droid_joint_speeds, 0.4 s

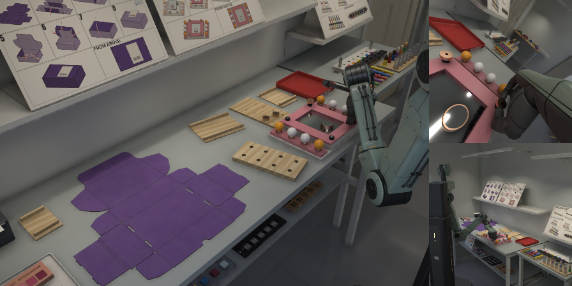R joints 75 8 124 -27 -101 33, 130 -482 850, -1 -2 -100, -51 -86 2, 11, tips 23 35 128, 24 76 130, 8 54 76, -13 52 67. Torso joints 561. Base. Camera 459 813 1623, 11 -82 -57, -99 -12 -2

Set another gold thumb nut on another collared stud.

[0.00, 0.00, 0.00, 0.00, 0.00, 0.00, 0.87, -0.002, -0.014, 0.003, -0.002, 0.021, 0.006, 0.000, 0.000, 0.000, 0.000, 0.000, 0.000, 0.000, 0.000, 0.000, 0.000]
